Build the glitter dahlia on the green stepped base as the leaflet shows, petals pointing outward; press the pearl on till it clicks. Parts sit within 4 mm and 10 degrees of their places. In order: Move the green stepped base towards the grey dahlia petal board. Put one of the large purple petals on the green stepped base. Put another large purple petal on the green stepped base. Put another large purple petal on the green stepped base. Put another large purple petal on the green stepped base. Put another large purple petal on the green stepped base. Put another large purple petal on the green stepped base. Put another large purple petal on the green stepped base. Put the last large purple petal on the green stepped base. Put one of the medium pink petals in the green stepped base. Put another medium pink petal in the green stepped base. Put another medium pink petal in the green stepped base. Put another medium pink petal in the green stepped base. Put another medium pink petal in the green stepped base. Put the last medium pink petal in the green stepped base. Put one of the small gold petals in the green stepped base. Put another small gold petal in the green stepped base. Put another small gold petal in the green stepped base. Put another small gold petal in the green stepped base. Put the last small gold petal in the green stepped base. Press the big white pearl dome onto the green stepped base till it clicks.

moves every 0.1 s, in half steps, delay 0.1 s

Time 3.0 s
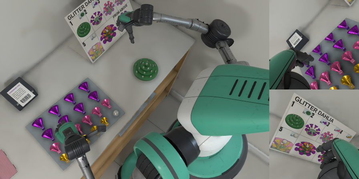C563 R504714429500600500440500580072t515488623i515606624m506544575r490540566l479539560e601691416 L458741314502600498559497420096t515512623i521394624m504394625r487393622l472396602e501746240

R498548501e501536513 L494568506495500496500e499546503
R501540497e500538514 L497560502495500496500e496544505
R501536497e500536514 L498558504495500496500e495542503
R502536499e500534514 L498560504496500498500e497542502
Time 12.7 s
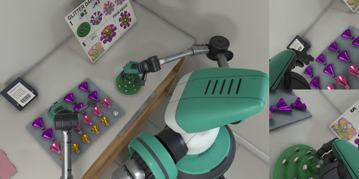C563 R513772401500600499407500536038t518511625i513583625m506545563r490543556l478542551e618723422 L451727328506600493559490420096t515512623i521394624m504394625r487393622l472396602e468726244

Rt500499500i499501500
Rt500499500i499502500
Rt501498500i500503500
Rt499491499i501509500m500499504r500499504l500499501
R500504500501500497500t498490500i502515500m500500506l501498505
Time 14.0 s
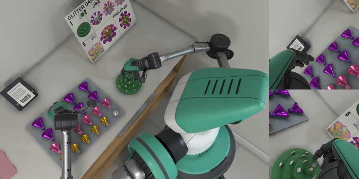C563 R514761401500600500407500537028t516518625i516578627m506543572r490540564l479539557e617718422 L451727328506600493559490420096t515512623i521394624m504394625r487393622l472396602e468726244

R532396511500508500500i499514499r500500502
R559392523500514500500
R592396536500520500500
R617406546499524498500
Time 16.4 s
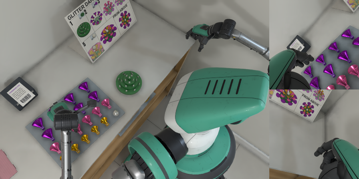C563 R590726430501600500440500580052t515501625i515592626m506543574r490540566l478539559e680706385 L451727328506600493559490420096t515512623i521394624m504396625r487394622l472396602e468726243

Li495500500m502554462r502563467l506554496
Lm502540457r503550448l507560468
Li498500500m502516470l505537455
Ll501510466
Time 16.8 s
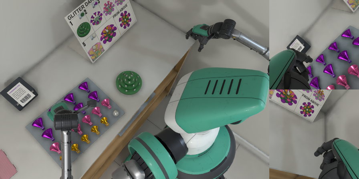C563 R590726430501600500440500580052t515501625i515592626m506543574r490540566l478539559e680706385 L451727328506600493559490420072t515512623i516396624m506455585r490460580l478459585e468726243

Lm500501494l500500486
Lm500500496r500499495l500499494
Lm500500497
L501502502499504498500r500500498
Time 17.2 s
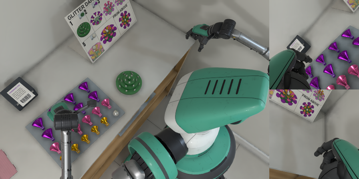C563 R590726430501600500440500580052t515501625i515592626m506543574r490540566l478539559e680706385 L451727328506600493559490420072t515512623i515394624m506456575r490460568l479461561e468726243

L502506508499508498500r500500499
L504512514499512498500e496504506
L507518519498518496500e494510512
L508524525499524494500e493512514
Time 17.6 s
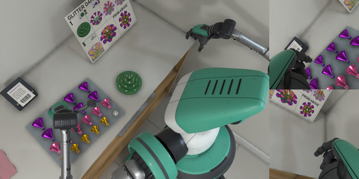C563 R590726430501600500440500580052t515501625i515592626m506543574r490540566l478539559e680707385 L452729330507599491554489416072t515512623i515394624m506456575r490460566l479461560e468726245

L510526531499528494500e493510517
L515530535502532495500e493512519
L516532539502536495500e492512520
L521538543504540494500e491516524
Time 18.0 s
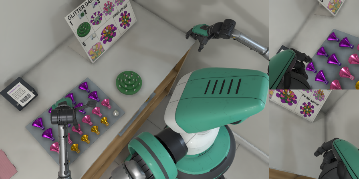C563 R590726430501600500440500580052t515501625i515592626m506543574r490540566l478539559e680706385 L454734336509599489534487407072t515512623i515394624m506456575r490460566l479461560e466727248

L522540547504542494500e490512525
L524540551506544495500e490512529
L527542552507544497500e489510532
L529542552507544497500e489510532
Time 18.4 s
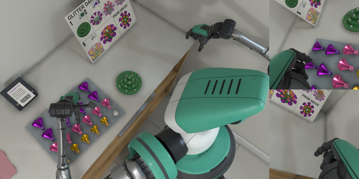C563 R590726430501600500440500580052t515501625i515592626m506543574r490540566l478539559e680706385 L459743346510599489504488401072t515512623i515394624m506456575r490460566l479461560e464730254

L531542552507544497500e487504533
L533544551510544498500e488500530
L531544547511542499500e489498528
L530544544509538500500e489494528
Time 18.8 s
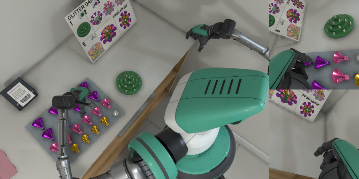C563 R590726431501600500440500580052t515501625i515592626m506543574r490540566l478539559e680706385 L466752357508599491472493404072t515512623i515394624m506456575r490460566l479461560e461730261

L528542540510536502500e489492528
L525542534510534502500e490490525
L521540530508530503500e491490522
L517536525506526504500e492488521
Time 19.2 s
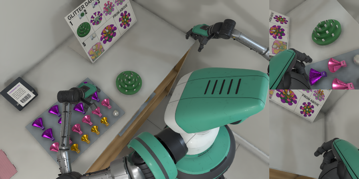C563 R590726431501600500440500580052t515501625i515592626m506543574r490540566l478539559e680707385 L471761365505600495448498414072t515512623i515394624m506456575r490460566l479461560e459728267

L512532521506522504500e493488519
L510528517506518504500e493488514
L508526512504516505500e494492512
L504520509504512505500e496492511
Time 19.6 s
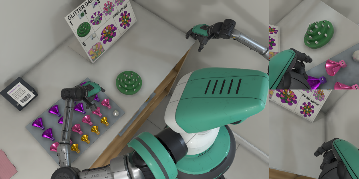C563 R590726430501600500440500580052t515501625i515592626m506543574r490540566l478539559e680707385 L474767369502600498436500423072t515512623i515394624m506456575r490460566l479461560e457726271

L502514508504510503500e499494507
L502510504e498496505
hold
L500502500500500500500
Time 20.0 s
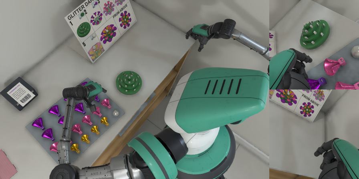C563 R590726430501600500440500580052t515501625i515592626m506543574r490540566l478539559e680707385 L474770371500600500431500427072t515512623i515394624m506456575r490460566l479461560e457725272

hold
hold
hold
L504508503t500495501i500505501
L505520506500502500500t500489502i500511502
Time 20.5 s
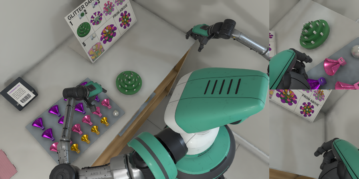C563 R590726430501600500440500580052t515501625i515592626m506543574r490540566l478539559e680707385 L474770371500600500431500427072t515512623i515395624m506456575r490460566l479461560e457726272

L503530507t500489501i500512501
L503532505t500488500i500513500
L501528502t500490500i500511500
L501520502t500489500i500512500
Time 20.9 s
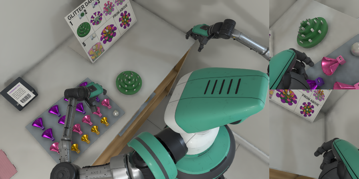C563 R590726431501600500440500580052t515501625i515592626m506543574r490540566l478539559e680707385 L475776372500600500431500428048t515497625i515411625m506456575r490460566l479461560e457728274

L500510500t500488500i500512500
Lt500490500i500512500
Lt500490500i500512500
Lt500491500i500507500
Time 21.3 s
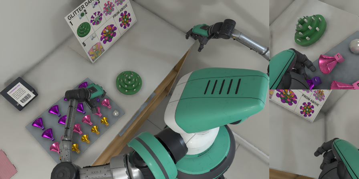C563 R590726431501600500440500580052t515501625i515592626m506543574r490540566l478539559e680707385 L475778372500600500431500428028t515484625i515426626m506456575r490460566l479461560e457728274

Lt500491500i500505500
Lt500498499i500505499
Lt501486496i502519495m500500497r500499498l500500498
Lt500497500i500502500m500500499r500499500l501500500
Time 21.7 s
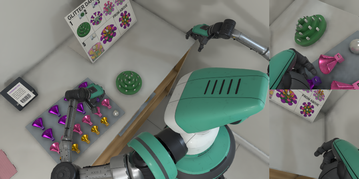C563 R590726431501600500440500580052t515501625i515592626m506543574r490540566l478539559e680707385 L475778372500600500431500428015t515476624i516435625m506456574r490460566l479461560e457728274

Lt499499501i499500501m500500501
Lt499501502i499493502r500500501l500500501
Lt500497500m500500501
Lt500494500
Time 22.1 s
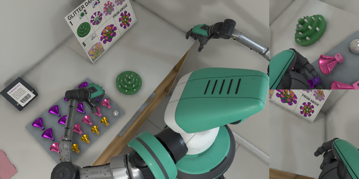C563 R590726430501600500440500580052t515501625i515592626m506543574r490540566l478539559e680707385 L475778372500600500431500428010t515471625i515436626m506456574r490459566l479461560e457728274

Lt500494500
hold
hold
Lt501493498i501509498m500500498r500500498l500500498
